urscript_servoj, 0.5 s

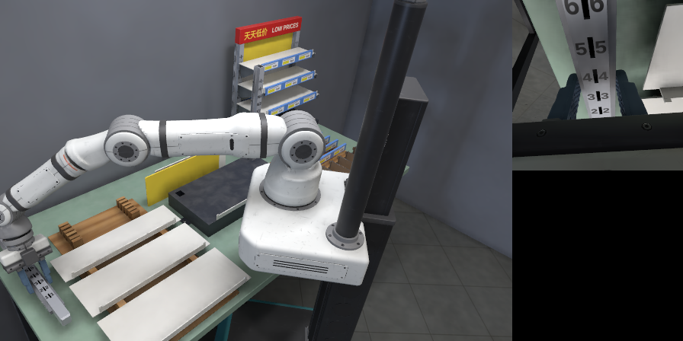R joints -14 85 43 17 66 -139, 691 220 38, -29 21 -93, -60 -80 0, 38. Torso joints 569. Base. Camera 103 861 937, 5 -82 -57, -99 -12 8
servoj([-0.2433, 1.4918, 0.7462, 0.3039, 1.1603, -2.4187])
rq_move(167)
set_torso([0.569])
set_base([0.000, 0.000, 0.0000])

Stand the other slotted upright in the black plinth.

servoj([-0.2436, 1.3400, 0.8840, 0.2987, 1.1731, -2.4130])
rq_move(191)
set_base([0.000, 0.000, -0.0001])
